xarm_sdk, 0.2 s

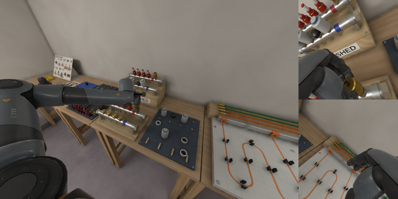R 401 -364 403, -1 0 -100, 100 0 -1, 96, tips 17 -13 122, 29 106 123, 6 107 125, -18 107 121. L 596 312 141, -3 -3 -100, -96 -27 4, 24, tips 18 -26 123, 25 -67 124, 6 -65 124, -14 -43 57. Base. Head 22 36. Camera 131 33 576, 75 30 -58, 37 -93 0
right.set_servo_cartesian([401.2, -364.3, 403.3, -179.6, 0.1, 90.0])
right.set_gripper_position(850)
right.move_thumb(16.9, -12.7, 121.9)
right.move_index(29.1, 106.0, 123.5)
right.move_middle(5.6, 107.0, 124.6)
right.move_ring(-18.0, 106.8, 121.1)
left.set_servo_cartesian([596.3, 311.7, 140.9, 177.7, -1.0, -74.6])
left.set_gripper_position(210)
left.move_thumb(17.5, -25.8, 123.3)
left.move_index(25.4, -67.1, 124.3)
left.move_middle(5.6, -65.0, 124.3)
left.move_ring(-13.6, -42.9, 56.8)
base.move(0.0, 0.0, 0.0)
head.move(22.0, 35.6)

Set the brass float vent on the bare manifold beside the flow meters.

right.set_servo_cartesian([401.1, -364.7, 403.3, -179.6, 0.1, 90.0])
left.set_servo_cartesian([595.5, 311.4, 140.0, 177.9, -1.5, -97.1])
left.set_gripper_position(78)
left.move_thumb(17.8, -41.7, 119.1)
left.move_index(24.4, -59.6, 122.3)
left.move_middle(5.6, -55.2, 120.4)
left.move_ring(-13.5, -43.0, 56.8)
